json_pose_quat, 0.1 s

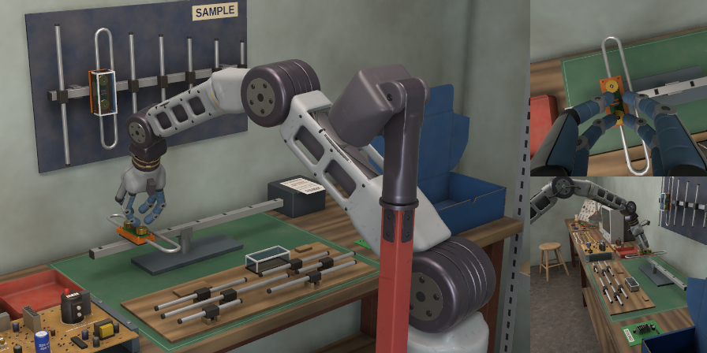R 1103 81 143, 40 -8 -91, -20 -98 0, 10, tips 18 -13 147, 18 13 147, -18 13 146, -18 -11 146. Base. Camera -452 968 806, 74 -60 -31, -63 -78 0
{"arm": {"position": [1.103, 0.081, 0.143], "rotation": [0.022, 0.973, -0.096, 0.210], "gripper": 0.010, "thumb": [0.018, -0.013, 0.147], "index": [0.018, 0.013, 0.147], "middle": [-0.018, 0.013, 0.146], "ring": [-0.018, -0.011, 0.146]}, "base": [0.000, 0.000, 0.000]}

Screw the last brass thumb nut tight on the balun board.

{"arm": {"position": [1.104, 0.086, 0.143], "rotation": [-0.016, 0.974, 0.085, 0.211], "ring": [-0.018, -0.012, 0.146]}}
